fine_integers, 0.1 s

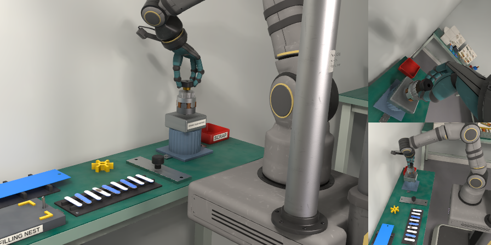R 469 -82 990, 0 0 -100, -7 -100 0, 31, tips 13 17 105, 20 60 105, 5 61 105. Base. Camera -483 821 1264, 70 -66 -28, -68 -73 3
46932,-8220,98999,31361,-1045,46,3064,1326,1724,10469,1999,6028,10525,548,6070,10545,0,0,0

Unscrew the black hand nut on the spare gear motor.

46983,-8089,98978,30845,5767,59,1282,1426,3924,9869,1899,5028,10325,448,5070,10245,0,3,2
